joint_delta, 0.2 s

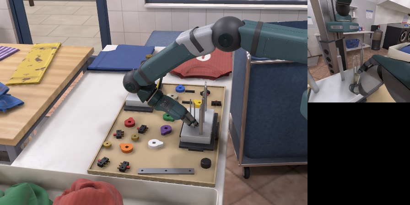R joints 48 75 53 105 -126, 336 -364 74, -65 0 -76, -3 100 3, 21, tips 16 22 124, 16 71 125, 6 44 66. Torso joints 695. Base. Camera 932 547 805, -38 -77 -52, -88 48 -5

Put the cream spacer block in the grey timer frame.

R500517488493499485t500505499i501495499m500500500 B500500500
